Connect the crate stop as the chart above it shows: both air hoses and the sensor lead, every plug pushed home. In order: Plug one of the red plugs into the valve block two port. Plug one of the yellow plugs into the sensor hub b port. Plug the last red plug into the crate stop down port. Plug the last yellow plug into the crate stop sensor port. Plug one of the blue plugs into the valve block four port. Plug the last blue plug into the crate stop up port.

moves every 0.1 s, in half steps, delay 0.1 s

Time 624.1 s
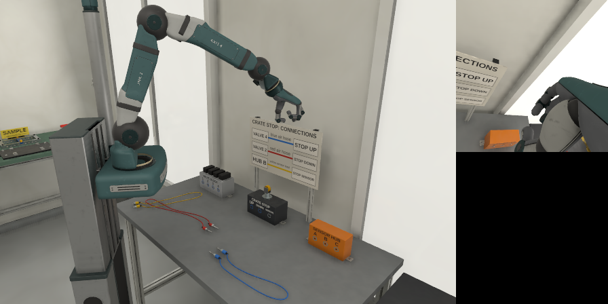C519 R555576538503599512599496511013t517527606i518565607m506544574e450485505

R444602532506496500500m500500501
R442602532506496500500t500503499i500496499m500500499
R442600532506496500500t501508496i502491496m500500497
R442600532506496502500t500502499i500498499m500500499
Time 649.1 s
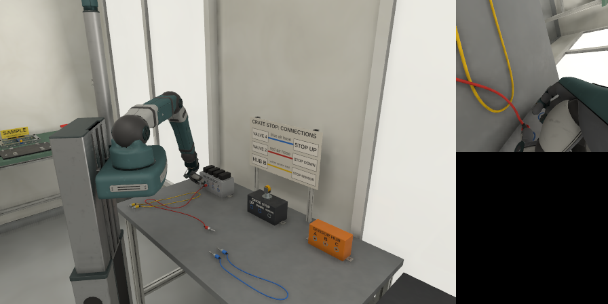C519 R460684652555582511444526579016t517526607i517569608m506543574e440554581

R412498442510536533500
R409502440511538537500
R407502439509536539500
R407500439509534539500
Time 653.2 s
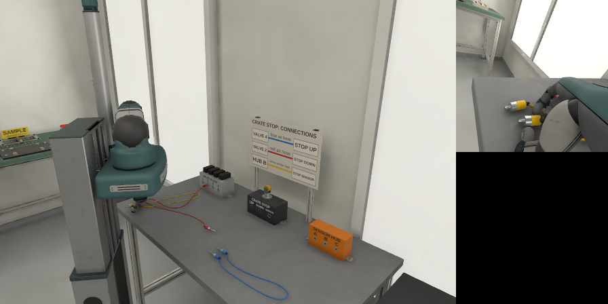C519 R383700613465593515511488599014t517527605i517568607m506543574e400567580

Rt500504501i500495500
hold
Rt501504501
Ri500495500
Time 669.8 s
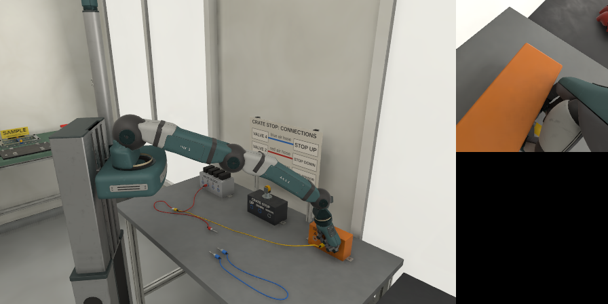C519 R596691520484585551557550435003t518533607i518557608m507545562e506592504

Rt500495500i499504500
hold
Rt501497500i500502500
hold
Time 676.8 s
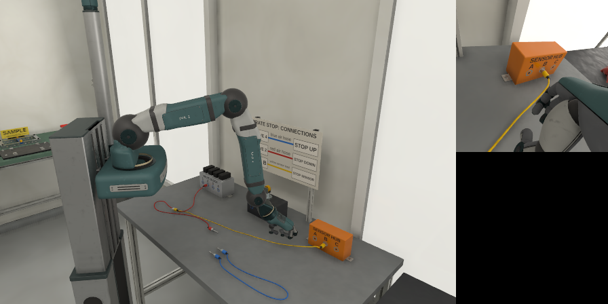C519 R549684529497596527598508483016t517525607i517569608m506543574e506545515

R388500558473436486500
R390500556473436484500
R392502554473436484500
R391504552475436484500
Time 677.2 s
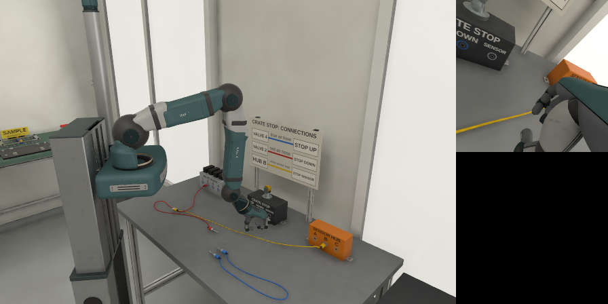C519 R526684539501600504595498530016t517525607i517569608m506543574e502545528

R393506550477436482500
R395508548476434480500
R399510545478434480500
R401510543480436479500
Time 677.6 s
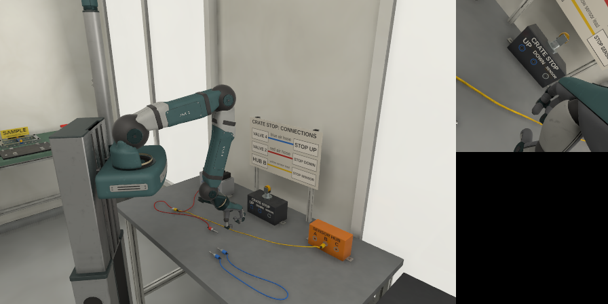C519 R504685549518598489570495572016t517525607i517569608m506543574e495549544

R403510541482438479500
R414510536485444481500
R430510529489452483500
R457506517493472490500
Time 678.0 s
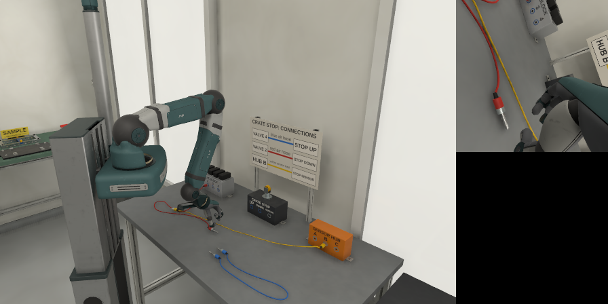C519 R487687557537592489532499595016t517525607i517569608m506543574e484556559

R482502507498490498500
hold
hold
hold
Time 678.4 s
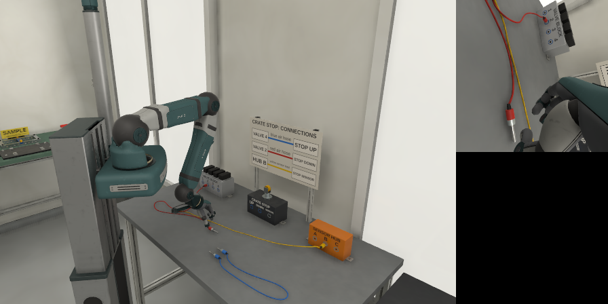C519 R483687558541591490523500597016t517525607i517569608m506543574e482557560

hold
R502520506
R505540512
R505546514500500502500
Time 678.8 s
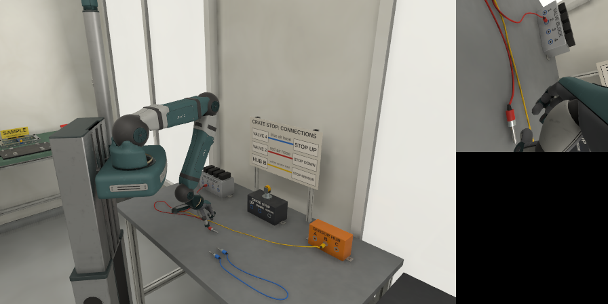C519 R483690559540591490523500597016t517525607i517569608m506543574e482561561

R503544510
R500536506
R500528502
hold
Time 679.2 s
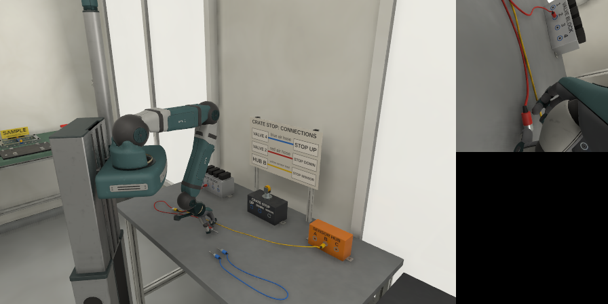C519 R484699561540591490523500597016t517525607i517569608m506543574e482568562

R498504500
R498504500500500500500
hold
R500504498t501505500i501496501
hold
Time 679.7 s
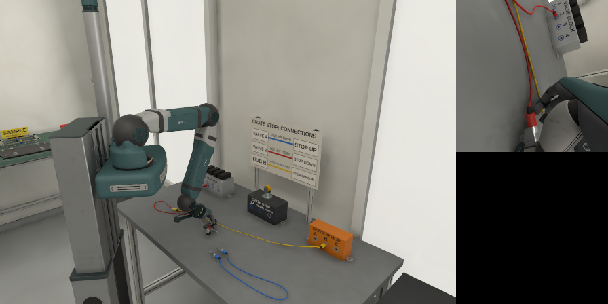C519 R484700561540591491524499597015t517525606i517568607m506543574e482568562

Ri501495501
Ri500495500
Rt500502500i500495500
Ri500495500
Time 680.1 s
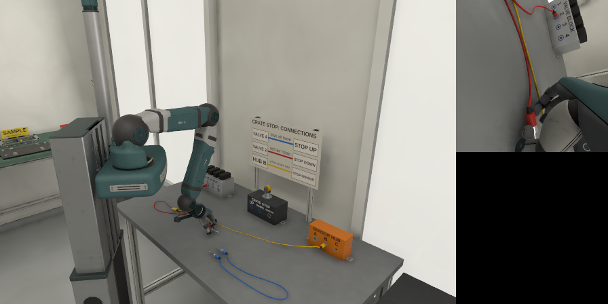C519 R484700561540591491524499597009t517530606i518564607m506543574e482568562

Rt500497500
Ri500496501
Ri500496501
Ri500496501
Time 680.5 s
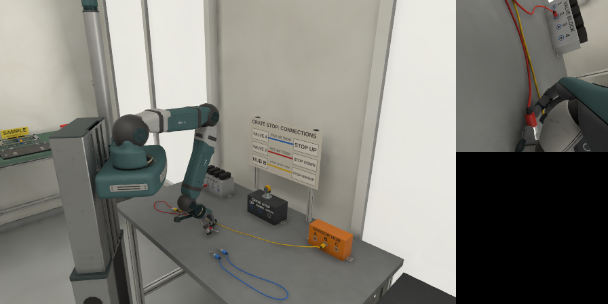C519 R484700561540591491523499597009t517528606i518559607m506543574e482568562

Ri500496501
Ri500496501
Ri500496501
Rt500501500i500499500
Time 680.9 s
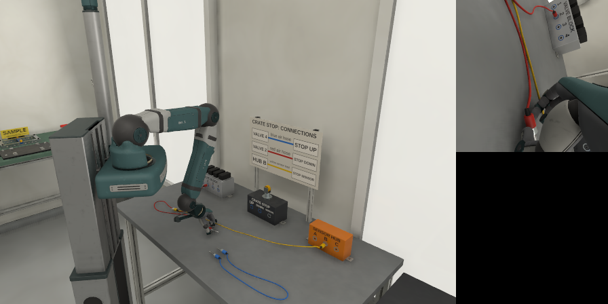C519 R484700561540591491524499597008t517527606i519556607m506543574e482568562

Rt501505498i501497498m500500498
Rt501509497i501494497m500500497
R500500496t501509497i501493497m500500497
R500482498i501492497m500500497
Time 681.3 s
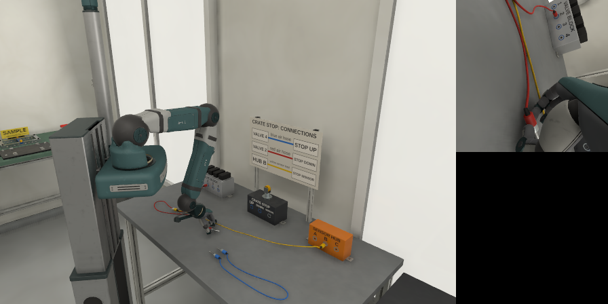C519 R484700561540591491524500597003t518532606i519556607m506544572e482568562

R500460498t501507497i502490496m500500497
R500436500t500504498i501493497m500500497
R500428500t500501498i501495498m500500497
R500452500i501494497m500500497
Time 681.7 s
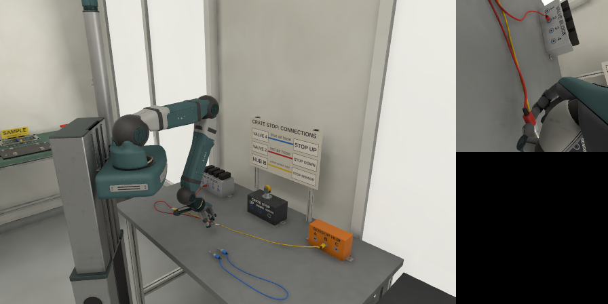C519 R484688561540591491523500597003t518532607i519557608m506544568e481556561

R500484498t500503498i501493497m500500497
Rt500502498i501494497m500500497
Ri501495498m500500497
R504500496m500501498
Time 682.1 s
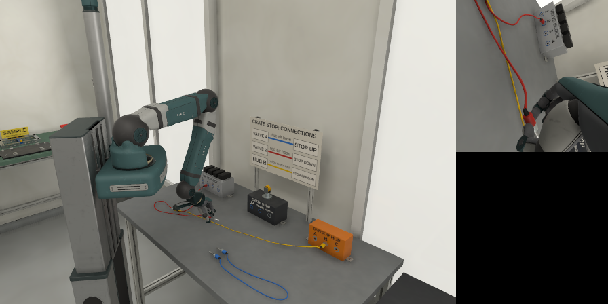C519 R484686561540591491523500597003t518532607i519556608m506544564e481554561

R518496475496506498500
R536494447490512499500
R555492424486516497500
R564490411484520497500i501494497
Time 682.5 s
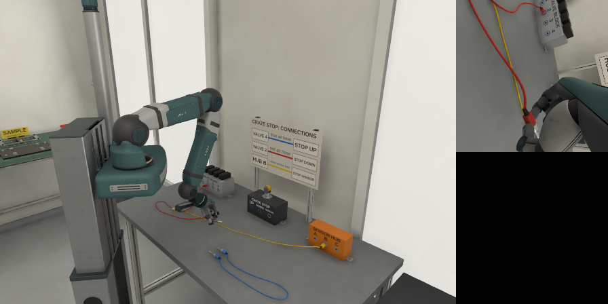C519 R491685551540590482531505595004t518532606i519556608m506545563e489552553

R567490405482522499500
R569490401482522501500t500503498i501493497
R573488400482520501500t500504498i501492496
R575490402482518503500t500505497
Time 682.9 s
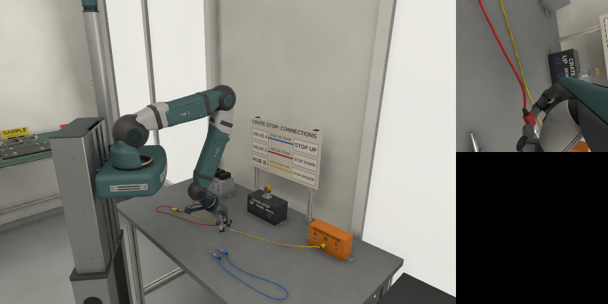C519 R504682530535587465545517588003t518532607i519556608m506545563e500545532

R580490408480512505500t500506496i501491495
R588490415476502508500i501490494
R598490443473486512500t501506496
R605492476471468516500i502490495
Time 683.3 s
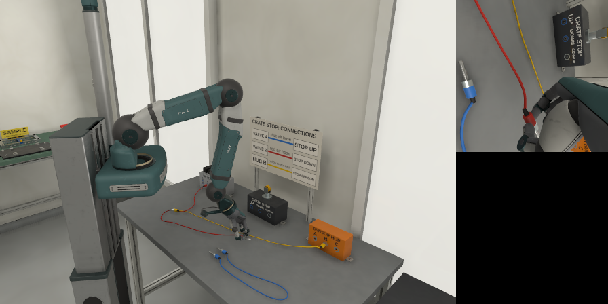C519 R522681513530582451544534583003t518533607i518556608m506545563e503538515

R594494521471452516500
R572494557473442516500
R538492585477438514500
R505490600481436513500
